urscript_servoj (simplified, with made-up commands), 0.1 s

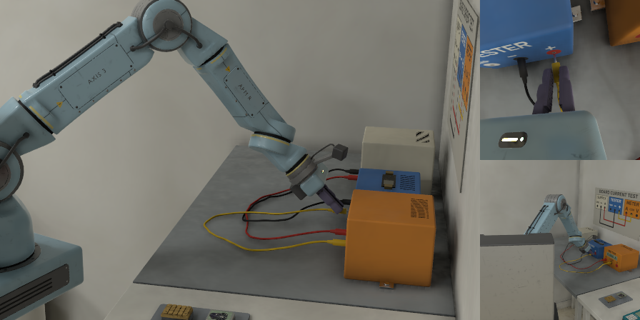R joints 34 49 -5 95 -104 23 -61, 546 -466 844, 24 -67 -71, -94 -34 0, 10. Torso joints 468. Base. Camera -850 -1083 1417, 82 50 -30, 52 -85 1
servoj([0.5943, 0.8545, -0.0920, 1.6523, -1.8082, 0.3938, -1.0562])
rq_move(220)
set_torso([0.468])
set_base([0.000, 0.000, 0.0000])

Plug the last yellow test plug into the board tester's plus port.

servoj([0.5986, 0.8615, -0.0930, 1.6316, -1.7753, 0.3871, -1.0919])
rq_move(254)
set_base([0.000, 0.000, 0.0003])
